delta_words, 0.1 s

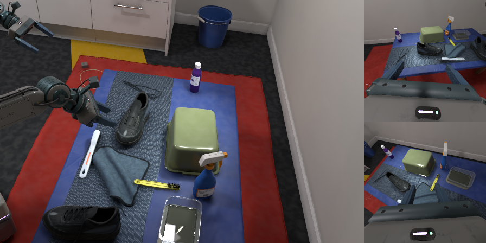R -147 748 820, 61 69 38, 43 12 -90, 50. L -490 804 1302, 87 46 -18, -25 9 -97, 110. Camera 1132, 7 67 74, 99 -10 0

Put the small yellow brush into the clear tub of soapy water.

R right 56 down 34 away 15 tipnear 2 cw 10 tipleft 7 L right 0 tipaway 0
